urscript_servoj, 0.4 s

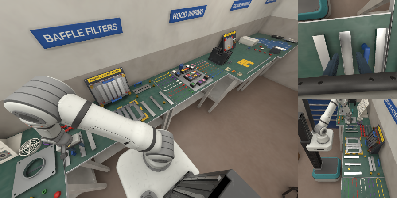R joints -50 43 106 0 31 51, 395 398 56, 0 0 -100, 1 100 0, 40. Torso joints 543. Base. Camera -13 107 769, 53 -36 -77, -56 -83 0
servoj([-0.8702, 0.7529, 1.8574, 0.0019, 0.5335, 0.8828])
rq_move(162)
set_torso([0.543])
set_base([0.000, 0.000, 0.0000])

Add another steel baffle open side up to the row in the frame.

servoj([-0.8549, 0.8252, 1.8314, 0.0019, 0.4877, 0.8589])
